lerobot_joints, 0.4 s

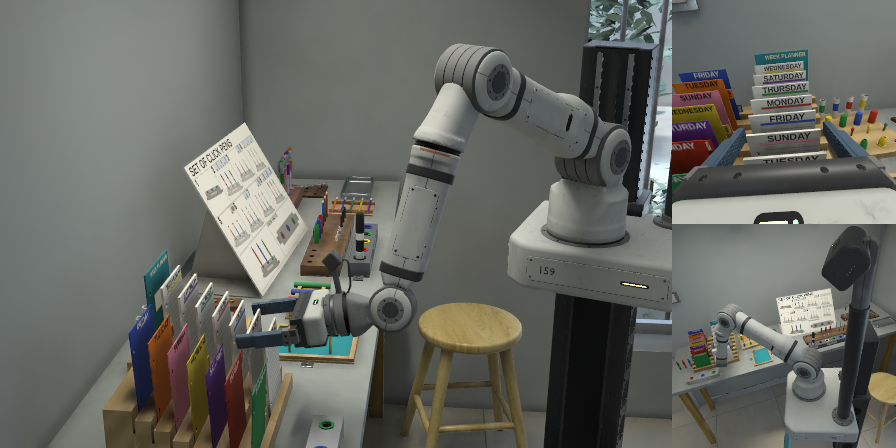R joints 20 58 100 55 -67 -18, 633 -392 933, 34 -93 -17, -94 -34 0, 110. Torso joints 554. Base. Camera 1723 303 1531, -85 -43 -32, -45 89 0
{"j1.pos": 20.4, "j2.pos": 58.4, "j3.pos": 100.1, "j4.pos": 54.8, "j5.pos": -66.6, "j6.pos": -17.6, "grip.pos": 100, "t1.pos": 554.4, "forward.pos": 0.0, "left.pos": 0.0, "turn_left.pos": 0.0}

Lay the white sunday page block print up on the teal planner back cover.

{"j1.pos": 20.4, "j2.pos": 58.3, "j3.pos": 100.0, "j4.pos": 55.1, "j5.pos": -66.6, "j6.pos": -17.8, "grip.pos": 86, "t1.pos": 554.4, "forward.pos": 0.2, "left.pos": 0.0, "turn_left.pos": 0.0}
